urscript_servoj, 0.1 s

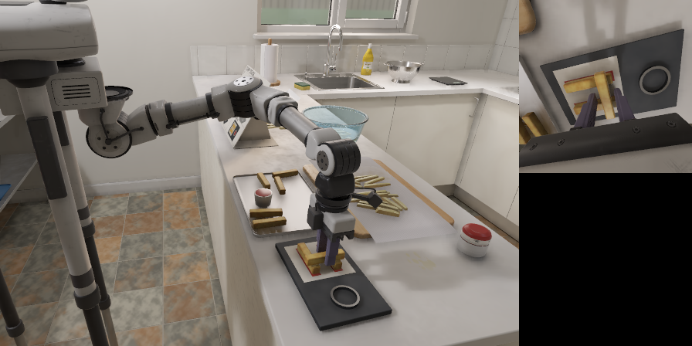R joints 10 105 99 82 74 84 -82, 610 -456 48, 1 0 -100, -14 -99 0, 32. Torso joints 630. Base. Camera 218 -952 542, 38 81 -45, 91 -41 3
servoj([0.1812, 1.8362, 1.7200, 1.4290, 1.2910, 1.4651, -1.4398])
rq_move(181)
set_torso([0.630])
set_base([0.000, 0.000, 0.0000])

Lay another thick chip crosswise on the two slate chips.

servoj([0.1775, 1.8429, 1.7145, 1.4323, 1.2859, 1.4702, -1.4402])
